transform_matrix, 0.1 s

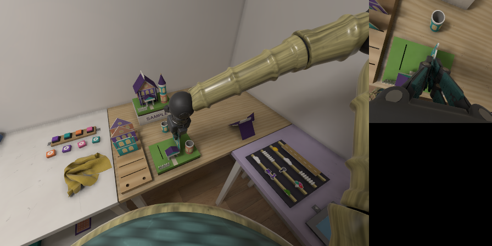R 553 80 128, 29 16 -94, 50 -87 0, 2. Base. Head 5 45. Camera 132 6 620, 71 6 -70, 8 -100 0
matrix: 0.817 0.500 0.285 0.553 0.474 -0.866 0.161 0.080 0.328 0.004 -0.945 0.128; gripper: 0.002
base: 0.000 0.000 0.000
head: 0.081 0.781

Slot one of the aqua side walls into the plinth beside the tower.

matrix: 0.808 0.500 0.313 0.551 0.468 -0.866 0.175 0.077 0.359 0.005 -0.933 0.124; gripper: 0.000
